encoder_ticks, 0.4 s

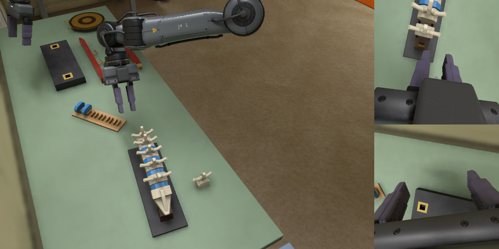R joints -32 11 26 124 -59 -57 -122, 302 -362 211, 41 0 -91, -16 -98 -7, 94. L joints 21 36 -71 109 -13 -97 136, 372 188 188, 41 43 -81, 80 -59 9, 24. Torso joints 786. Base. Camera 849 683 809, -59 -36 -72, -52 85 0
1680,2173,2349,3457,1382,1398,655,94,2283,2462,1240,3294,1899,939,3599,24,786,0,0,2048

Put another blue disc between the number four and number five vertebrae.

1679,2173,2349,3457,1381,1398,655,94,2210,2385,1314,3283,1968,1007,3606,64,786,0,0,2048
